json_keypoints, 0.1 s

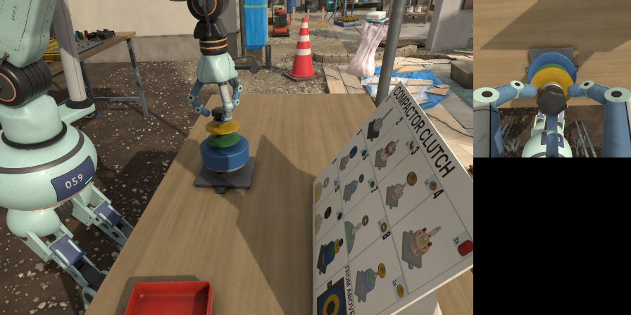R 496 116 170, 1 0 -100, -28 -96 0, 52, tips 0 -34 135, 29 17 135, -29 17 135. Base. Camera 838 -500 480, -38 76 -52, 91 41 -6
{"arm": {"points": [494.9, 116.1, 289.9, 506.2, 150.8, 170.0, 486.1, 81.6, 169.7], "thumb": [0.0, -34.0, 134.6], "index": [29.5, 16.9, 135.0], "middle": [-29.3, 17.2, 134.9]}, "base": [0.0, 0.0, 0.000]}

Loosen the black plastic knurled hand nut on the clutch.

{"arm": {"points": [495.2, 116.6, 289.8, 514.7, 147.3, 169.9, 477.5, 85.6, 169.7], "thumb": [0.0, -34.1, 134.6], "index": [29.3, 16.8, 135.0], "middle": [-29.5, 17.1, 134.4]}}
